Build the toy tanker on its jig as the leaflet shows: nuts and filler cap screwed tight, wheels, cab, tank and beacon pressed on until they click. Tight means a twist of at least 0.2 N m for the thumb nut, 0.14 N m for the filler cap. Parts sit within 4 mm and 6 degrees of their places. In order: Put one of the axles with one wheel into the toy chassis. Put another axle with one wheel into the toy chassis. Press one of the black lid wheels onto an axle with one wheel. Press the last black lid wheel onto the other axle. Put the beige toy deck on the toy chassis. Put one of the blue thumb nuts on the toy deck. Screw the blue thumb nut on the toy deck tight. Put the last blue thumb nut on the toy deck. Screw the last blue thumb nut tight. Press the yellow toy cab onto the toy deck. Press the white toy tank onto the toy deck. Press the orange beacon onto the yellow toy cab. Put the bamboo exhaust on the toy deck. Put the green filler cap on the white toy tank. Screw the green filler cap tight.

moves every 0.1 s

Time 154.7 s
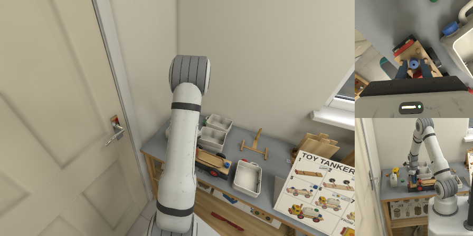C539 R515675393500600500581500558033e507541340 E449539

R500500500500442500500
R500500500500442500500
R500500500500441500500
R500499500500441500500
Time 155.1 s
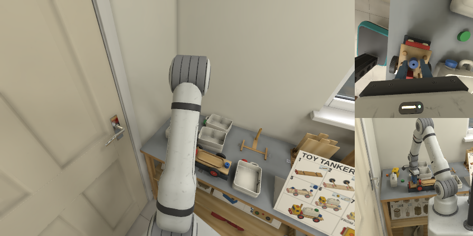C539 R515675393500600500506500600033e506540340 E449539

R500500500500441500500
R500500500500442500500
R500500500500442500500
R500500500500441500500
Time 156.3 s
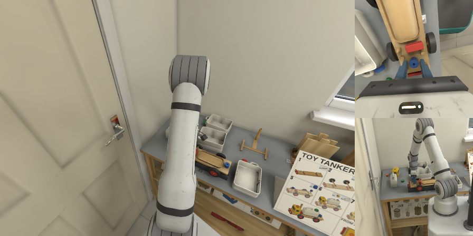C539 R515675393500600500448500414033e506540340 E449539

R501500500500442500500
R500500500500441500500
R500500500500441500500
R500500500500442500500
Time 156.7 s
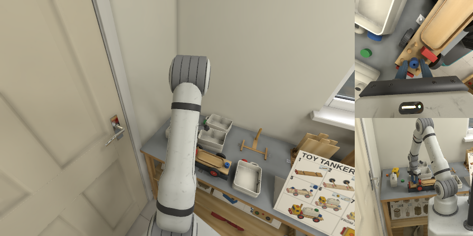C539 R515675393500600500534500406033e506541340 E449539

R500500500500442500500
R500500500500441500500
R500500500500445500500
R500499500500466500500
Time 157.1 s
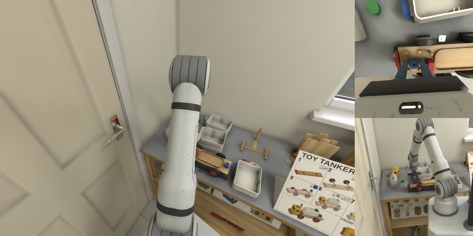C539 R515675393500600500592500460033e506541340 E449539

R500499500500488500500
hold
hold
R500500500500506500482
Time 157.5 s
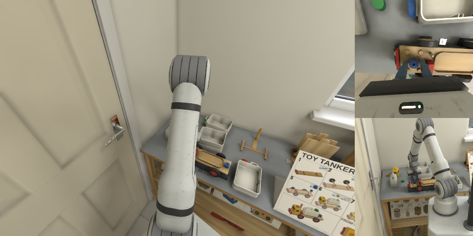C539 R515675393500600500593500463033e506540340 E449539

R500500500500515500500
R500500500500531500500
R500500500500546500500
R499500500501553500500
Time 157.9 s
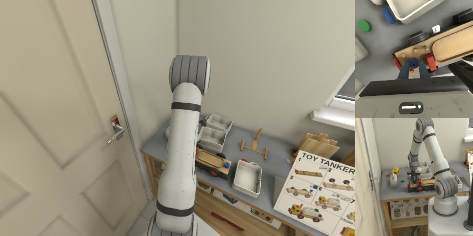C539 R515675393500600500561500421023e506541340 E449539

R499500500501554500500
R499500500500554500500
R499500500500555501500
R499500500500555500500
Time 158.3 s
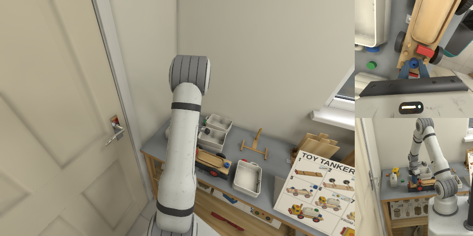C539 R515675393500600500494500400023e506540340 E449539

R499500501500554500500
R499500501500554500500
R499500501501555500500
R499500501501555500500
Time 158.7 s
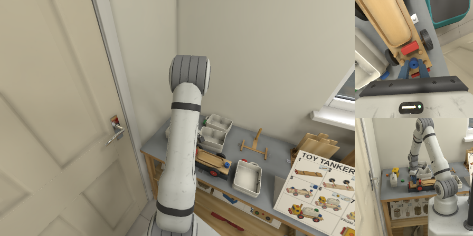C539 R515675393500600500416500445023e506540340 E449539

R499500501501554500500
R500500501500554500500
R500500501500554500500
R500500501501554500500
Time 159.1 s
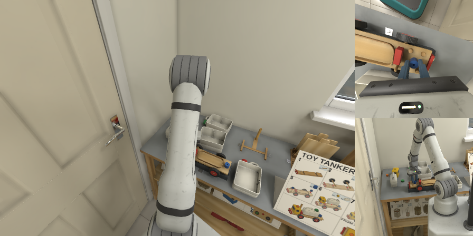C539 R515675393500600500403500523023e507540340 E449539

R500500501501555500500
R500500501500555500500
R500500501500554500500
R501500501500554500500
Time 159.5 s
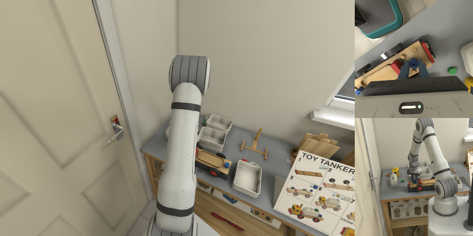C539 R515675393500600500451500587023e506540340 E449539

R501500501500555500500
R501500501500555500500
R501500501501554500500
R501500500501554500500
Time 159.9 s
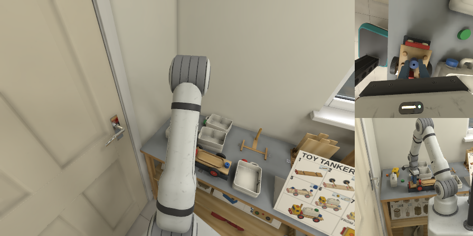C539 R515675393500600500531500595023e507541340 E449539

R501500500500554500500
R501500500500555500500
R500500500500555500500
R500500500500554500500
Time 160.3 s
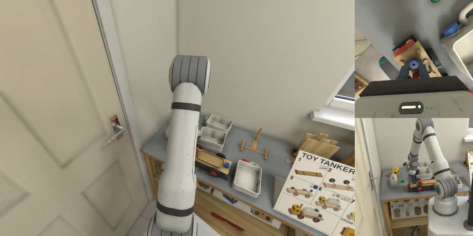C539 R515675393500600500591500542023e506541340 E449539

R500500500500550500500
R500500500500532500500
hold
hold
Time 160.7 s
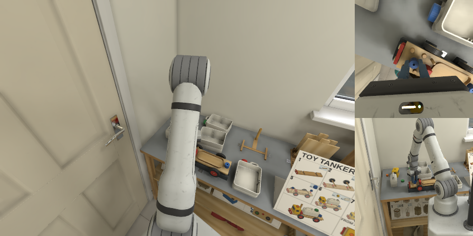C539 R515675393500600500600500505023e506541340 E449539

R500500500500500500500
R500500500500499500510
R500500500500494500500
R500500500500486500500
R500499500500468500500
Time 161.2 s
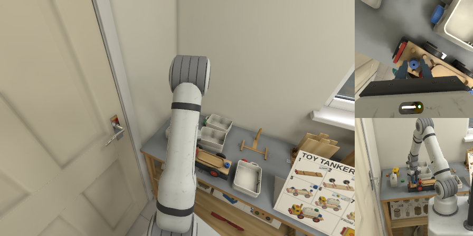C539 R515675393500600500599500515033e507541340 E449539

R500499500500451500500
R500499500500443500500
R500500500500441500500
R500500500500441500500
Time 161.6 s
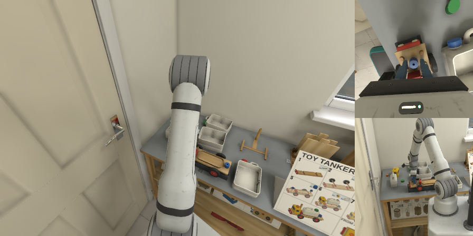C539 R515675393500600500566500575033e506540340 E449539

R500500500500442500500
R500500500500442500500
R500500500500441500500
R500500500500441500500
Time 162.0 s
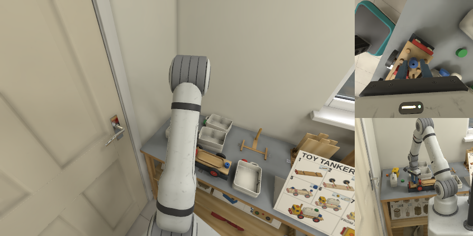C539 R515675393500600500473500596033e506540340 E449539

R500500500500442500500
R500499499500442500500
R500499499500441500500
R500500500500441500500
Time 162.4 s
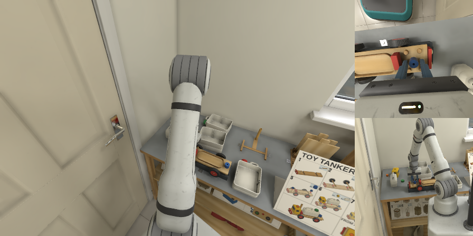C539 R515675393500600500408500540033e507540340 E449539

R500500500500442500500
R500500500500442499500
R500500500500441499500
R500500500500441500500
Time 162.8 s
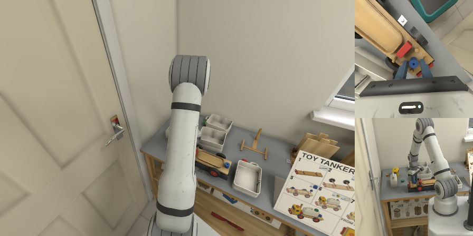C539 R515675393500600500406500465033e506540340 E449539

R500500500500442500500
R500500500500442500500
R500500500500441500500
R500500500500441500500
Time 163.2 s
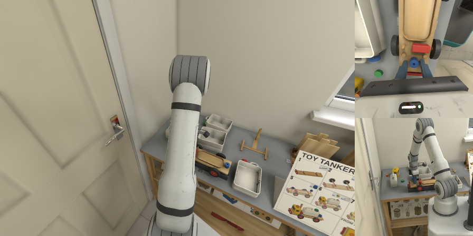C539 R515675393500600500479500402033e507541340 E449539

R500499500500442500500
R500499500500442500500
R500500500500441500500
R500500500501441500500
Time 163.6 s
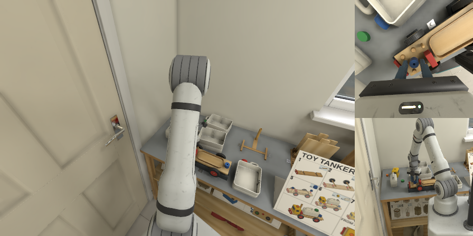C539 R515675393500600500562500422033e506541340 E449539

R500500500501446500500
R500500500500466500500
R500500500
hold
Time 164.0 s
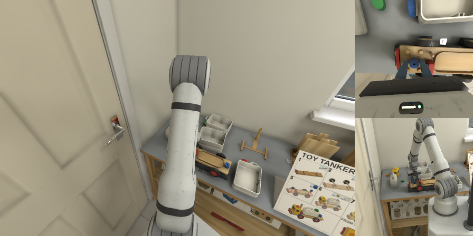C539 R515675393500600500593500464033e506541340 E449539

hold
R500500500500506500482
R500500500500514500500
R500500500500531500500
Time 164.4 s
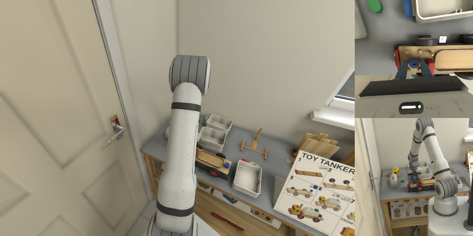C539 R515675393500600500589500455033e506541340 E449539

R500500500500546500500
R500500500500553500500
R500500500500554500500
R500500500500554500500
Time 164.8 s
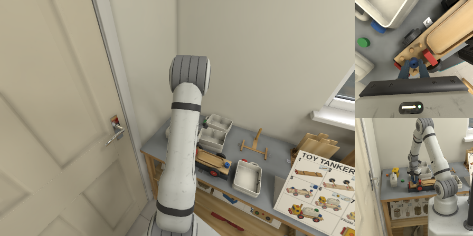C539 R515675393500600500534500406023e507540340 E449539

R500500500500554500500
R500500501500555500500
R500500501500555500500
R500500501500554500500
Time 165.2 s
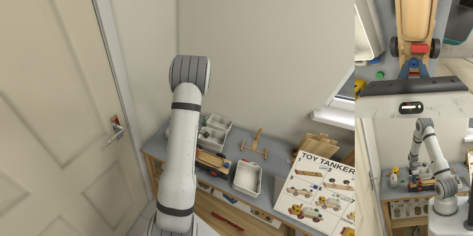C539 R515675393500600500454500411023e507541340 E449539

R500500501500554500500
R500500501500555500500
R500500501500555500500
R500500501500554500500
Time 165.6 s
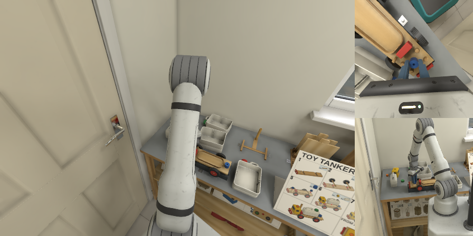C539 R515675393500600500404500473023e506541340 E449539

R500500501500554500500
R500500501500554500500
R500500501500554500500
R500500501500555500500
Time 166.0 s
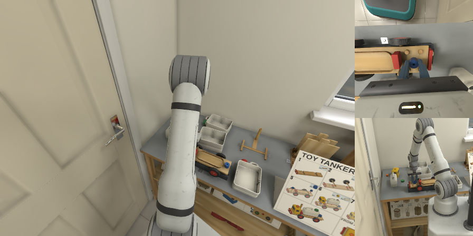C539 R515675393500600500415500552023e506541340 E449539

R500500501500555500500
R500500501500554500500
R500500501500554500500
R500500501500555500500
